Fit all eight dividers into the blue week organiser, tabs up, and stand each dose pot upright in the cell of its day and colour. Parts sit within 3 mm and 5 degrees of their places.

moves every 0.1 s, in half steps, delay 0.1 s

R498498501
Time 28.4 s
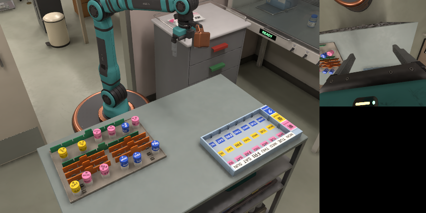C541 R528681559500600500579500561110

B505501500
B518505500
B534509500
B546513500
B551514501
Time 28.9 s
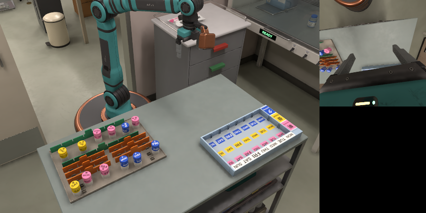C541 R537682552500600500579500561110

B547513501
B535509500
B518505500
hold
hold
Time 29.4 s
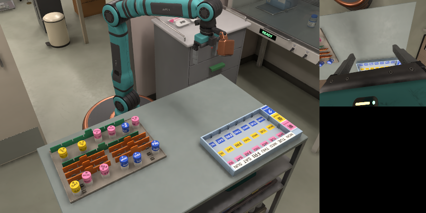C541 R550682543500600500579500561110

hold
hold
hold
hold
hold
R473508484500492500460
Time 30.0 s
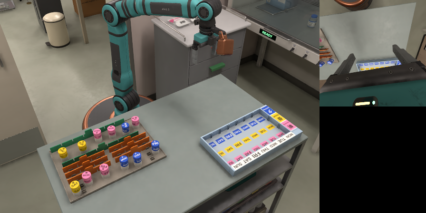C541 R549682543500600500579500561110

R446518465500482500460
R416530443500470500460
R401534435500464500460
R393538429500462500460
R389538427500462500470
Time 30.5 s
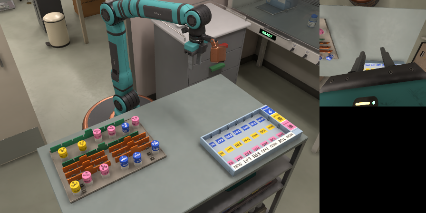C541 R533688532500600500565500576025

R390540426500462500500
R390540426498462501500
R390540426497462500500
R389540427497460500500
R389538427498460501500
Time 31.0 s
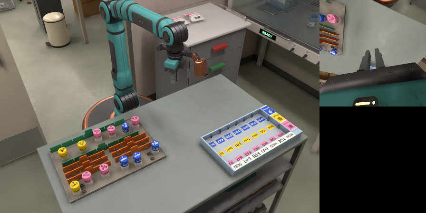C541 R509697515501600500540499592014

R390540426498460501500
R392540424498462501500
R390540426498462501500
R389540427498462501500
R390540426498462501500
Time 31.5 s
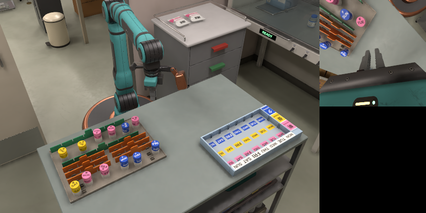C541 R486706498501600500511500599014

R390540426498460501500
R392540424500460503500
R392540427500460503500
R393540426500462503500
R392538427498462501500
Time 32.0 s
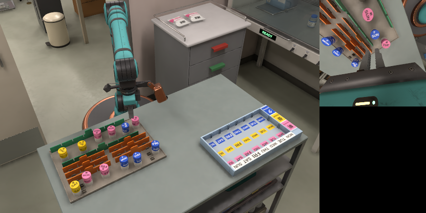C541 R462716482500600500481500598014

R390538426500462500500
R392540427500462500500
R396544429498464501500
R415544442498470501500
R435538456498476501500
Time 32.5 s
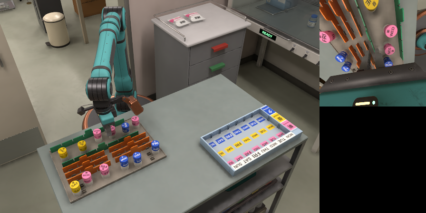C541 R439725466501600500455500589014

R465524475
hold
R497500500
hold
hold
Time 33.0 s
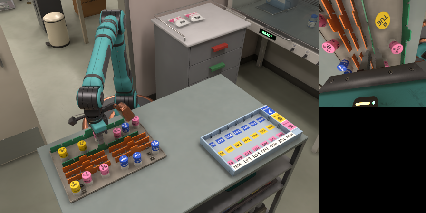C541 R434729462501600500449500586014

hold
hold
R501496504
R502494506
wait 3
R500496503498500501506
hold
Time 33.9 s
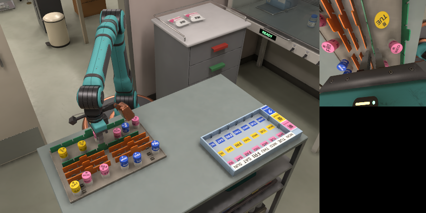C541 R435729463500600500450500586014

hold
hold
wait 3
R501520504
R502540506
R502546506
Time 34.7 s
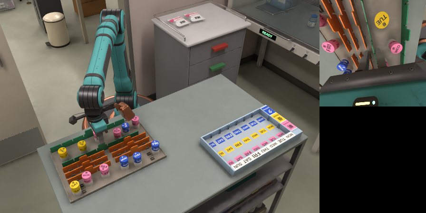C541 R434729463500600500450500586020

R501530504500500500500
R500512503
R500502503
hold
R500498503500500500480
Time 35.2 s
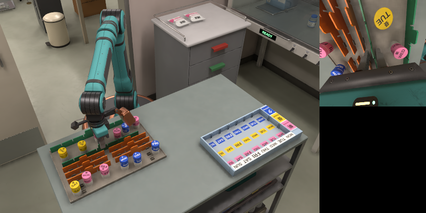C541 R435736463500600500450500586020

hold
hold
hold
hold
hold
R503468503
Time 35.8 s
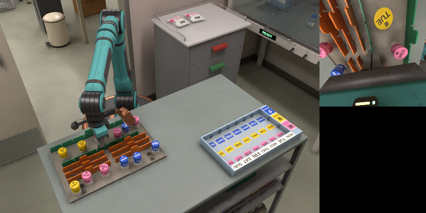C541 R435736463500600500450500586002

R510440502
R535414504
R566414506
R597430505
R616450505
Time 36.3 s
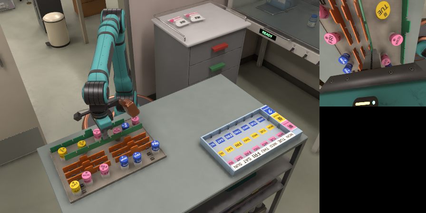C541 R442723463500600500450500586002

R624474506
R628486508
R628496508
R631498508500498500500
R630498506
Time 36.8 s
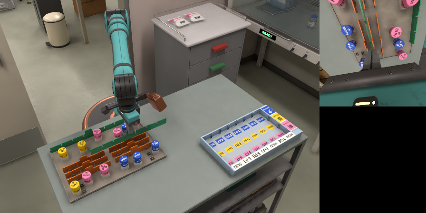C541 R469718464499600500450500586002

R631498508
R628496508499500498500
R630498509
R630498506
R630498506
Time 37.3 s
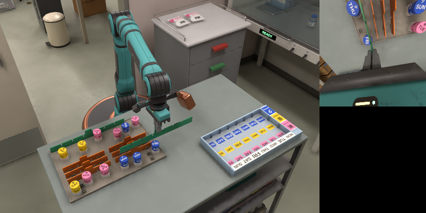C541 R501718466499600500449500586002

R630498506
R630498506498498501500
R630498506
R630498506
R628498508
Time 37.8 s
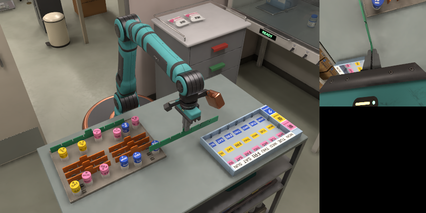C541 R527718467498600499448499586002

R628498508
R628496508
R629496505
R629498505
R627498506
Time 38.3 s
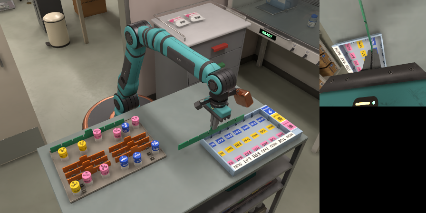C541 R558718468498600499449500586002

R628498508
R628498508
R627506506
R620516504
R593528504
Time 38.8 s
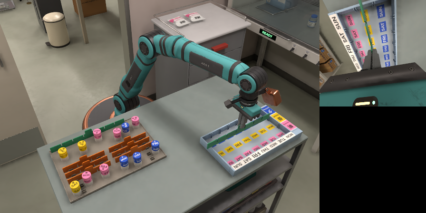C541 R586719469498600499448500586002

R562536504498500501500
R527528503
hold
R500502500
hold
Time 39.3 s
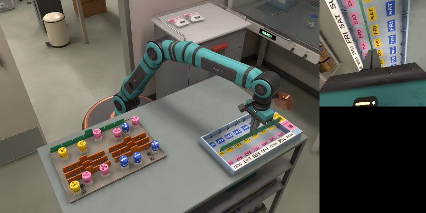C541 R595725470497600499448500586002

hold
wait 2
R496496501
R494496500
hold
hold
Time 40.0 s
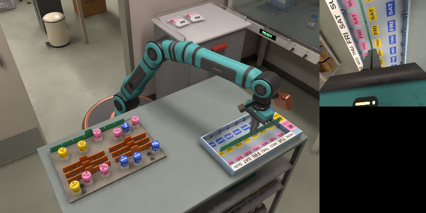C541 R594725469497600499448500586002

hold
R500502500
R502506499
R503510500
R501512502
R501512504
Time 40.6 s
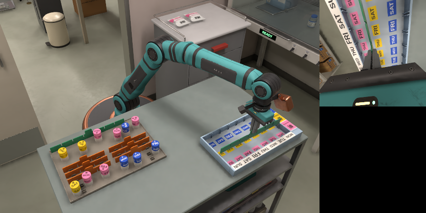C541 R595726469497600499448500586002

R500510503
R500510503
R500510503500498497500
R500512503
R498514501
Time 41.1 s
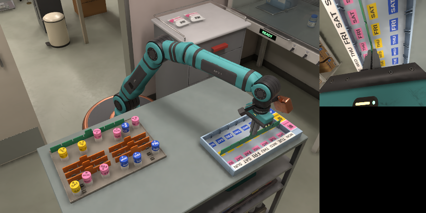C541 R596730470498600499448500585002

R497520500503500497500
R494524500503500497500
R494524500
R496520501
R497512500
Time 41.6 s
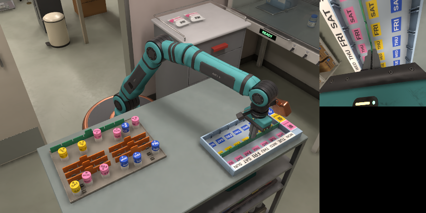C541 R595734469500600500448500586002

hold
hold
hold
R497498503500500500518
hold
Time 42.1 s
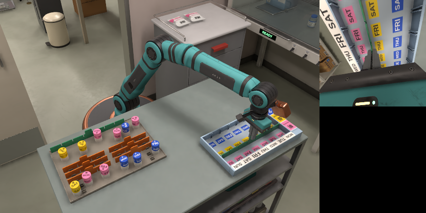C541 R595736469500600500448500586016

hold
hold
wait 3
R484470500
R466444503
R429430506
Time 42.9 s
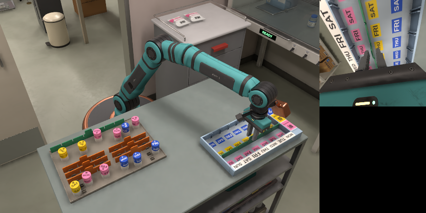C541 R594734469500600500448500586020

R397440510
R372460511
R364476512
R361490514
R361496514
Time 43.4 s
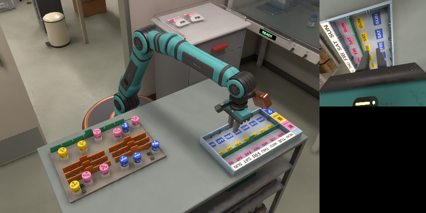C541 R568724472500600500448500585020

R360498513
R360498513
R361498514
R361498514
R363496513
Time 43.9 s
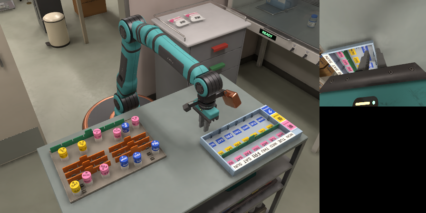C541 R537724474500600500448500585020

R362498512
R363498513
R361498514
R361496514
R361498514500502500500
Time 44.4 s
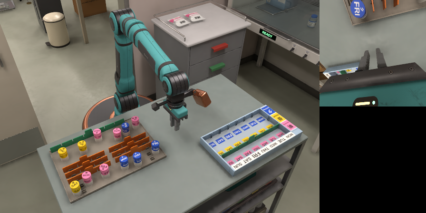C541 R510725476500600500448500585020

R363498513
R361498514
R363498513
R361498514
R363498513
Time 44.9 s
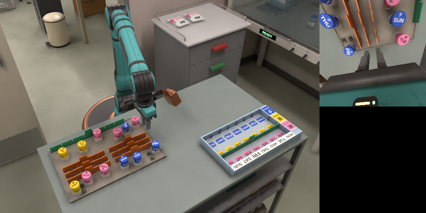C541 R479725479501600500449500586020

R361498514
R361498514
R361498514
R363496513
R363496513
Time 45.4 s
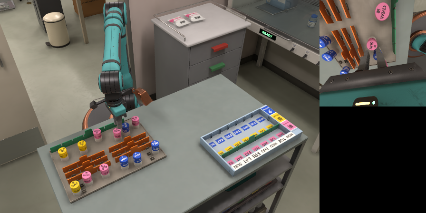C541 R449725481501600500449500586020

R363500513
R366506513
R387514511
R416520507
R453516504
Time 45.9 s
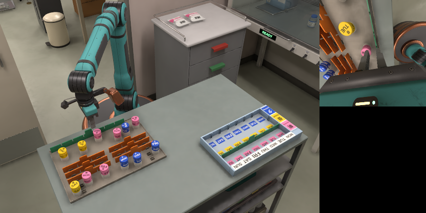C541 R421727484501600500449500586020

R479508503
hold
hold
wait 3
R503498503
R504498505
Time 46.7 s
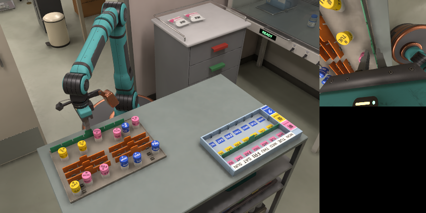C541 R417729484500600500449500586020

hold
hold
hold
R500520503
R500540503
R500546503
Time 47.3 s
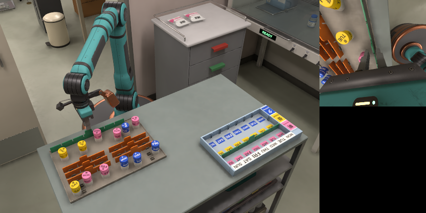C541 R417730484500600500449500586020

R500532503
R500512503
hold
hold
R501498502498500501480
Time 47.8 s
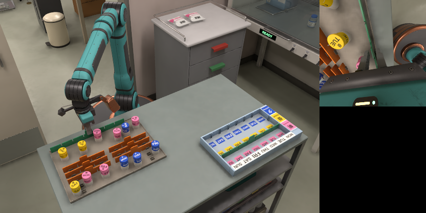C541 R417736484500600500449500586020

hold
hold
hold
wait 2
R500468503
R503436503
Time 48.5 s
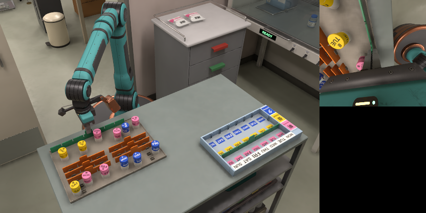C541 R417736484500600500449500586002

R518404503
R538398501
R575422501
R606454500
R626482502
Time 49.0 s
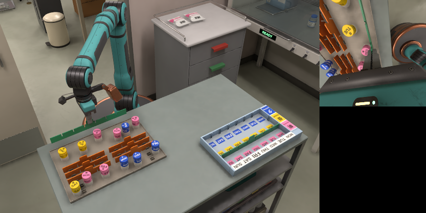C541 R425719484499600500449500586002

R632492499
R633496501
R633498501
R633498501
R635498499
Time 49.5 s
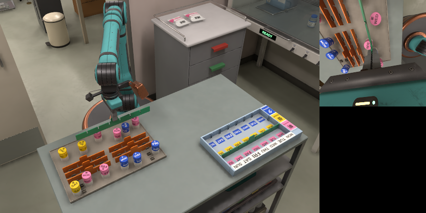C541 R454717483499600500449499586002

R635500499
R635500499
R635500499
R635498499
R635500499498500501500
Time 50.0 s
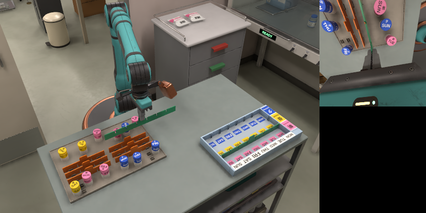C541 R481718483499600500449500586002

R633500501
R635500499
R633498501
R633500498
R632500499
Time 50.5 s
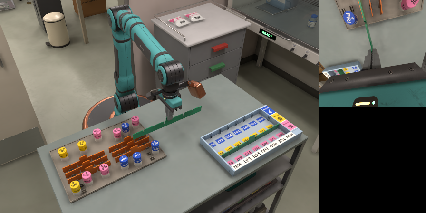C541 R513718483498600499449499586002

R633500498
R635500499499498498500
R633500501
R632500499
R632498499
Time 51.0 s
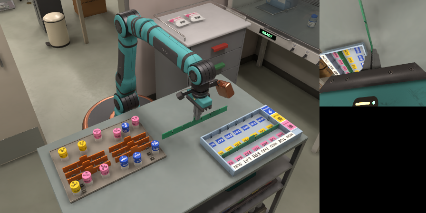C541 R542718483498600499448500586002

R633498498
R632498499500500500500
R632500499
R629508499
R622518500
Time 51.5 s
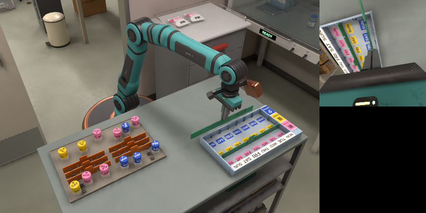C541 R569718482497600499448500586002

R589534499
R554542501
R518534500
R504516502
hold
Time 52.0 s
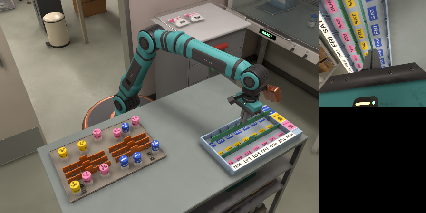C541 R587725482497600499448500586002

hold
hold
hold
R496496501
R494496500
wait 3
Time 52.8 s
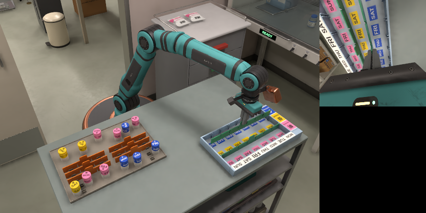C541 R587726482498600499448500586002

R498504501
R501510502
R503514503
R503512503
R501510504
R500510503
